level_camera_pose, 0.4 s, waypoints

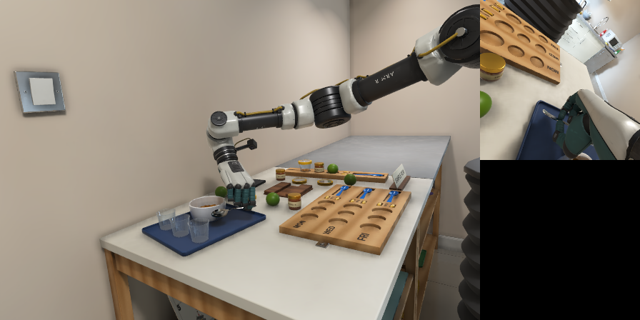R -13 285 769, -6 100 -3, 51 0 -86, 0, tips 17 37 105, 19 54 107, 7 43 66, -9 40 59, -21 40 53. Base. Camera 316, -1 18 98, 100 7 0
R497571442494600497551500414000t500500500i500500500m500500500r500500500l500500500 B500500500

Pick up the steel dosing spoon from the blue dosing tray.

R497569442494600497551500414000t500501500i500498499m500501500r499501501l500501501
